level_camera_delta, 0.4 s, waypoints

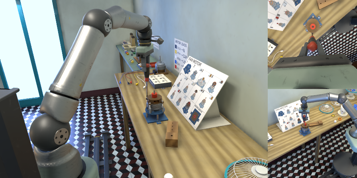R 41 332 1092, 0 100 0, -47 0 -88, 31. Base. Camera 610, -2 38 93, 100 7 0

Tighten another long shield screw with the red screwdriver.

R498501500500595500491 B500500500
